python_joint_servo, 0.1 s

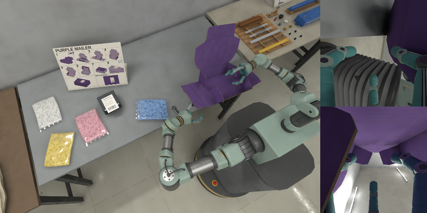R joints 41 47 -40 101 -67 70 32, 463 -101 908, -2 99 -15, -87 5 49, 72, tips 0 -44 147, 38 22 147, -38 22 147. L joints 17 87 -32 123 -50 51 -60, 359 239 887, 18 -88 -43, 58 -27 77, 73, tips 0 45 147, 38 -22 147, -39 -22 147. Torso joints 248. Base. Camera 26 657 1978, 39 -20 -90, -46 -89 0
right.servo_j([0.711, 0.828, -0.692, 1.763, -1.173, 1.225, 0.559])
right.gripper.move(0.072)
right.move_thumb(0.000, -0.044, 0.147)
right.move_index(0.038, 0.022, 0.147)
right.move_middle(-0.038, 0.022, 0.147)
left.servo_j([0.302, 1.517, -0.555, 2.150, -0.881, 0.886, -1.051])
left.gripper.move(0.073)
left.move_thumb(0.000, 0.045, 0.147)
left.move_index(0.038, -0.022, 0.147)
left.move_middle(-0.039, -0.022, 0.147)
torso.move(0.248)
base.move(0.000, 0.000, 0.000)

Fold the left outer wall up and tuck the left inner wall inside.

right.servo_j([0.713, 0.819, -0.696, 1.769, -1.177, 1.211, 0.575])
right.gripper.move(0.073)
right.move_index(0.038, 0.023, 0.147)
right.move_middle(-0.039, 0.022, 0.147)
left.servo_j([0.180, 1.623, -0.644, 2.171, -0.486, 0.716, -1.236])
left.move_thumb(0.000, 0.044, 0.147)
left.move_middle(-0.038, -0.023, 0.147)
